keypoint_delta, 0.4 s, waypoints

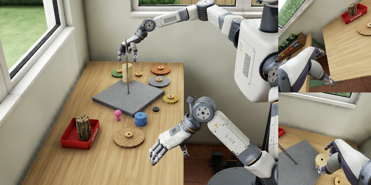R -91 799 1697, -9 88 -46, -98 0 20, 47, tips 15 5 124, 15 88 125, 6 44 74, -10 40 66, -22 39 60. L 80 796 896, 0 100 0, 100 0 10, 96, tips 15 12 123, 21 -106 124, 4 -106 125, -13 -107 122, -28 -104 102. Base. Camera 958, -2 51 86, 100 3 0

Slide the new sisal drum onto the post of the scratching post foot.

R499534499484499502517499496t500512500i500488500m500500500r500500500l500500499 L500500500 B500500500
